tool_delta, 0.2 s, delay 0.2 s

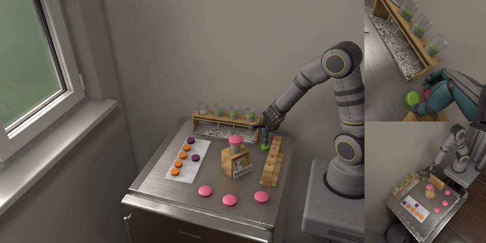R 272 852 1119, 0 100 0, 12 0 99, 46, tips 13 10 105, 18 68 105, 4 69 105. Base. Camera 906, -5 55 83, 100 8 0

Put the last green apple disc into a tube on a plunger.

R500501531501499501501t500500499i500500500m500501500 B500500500
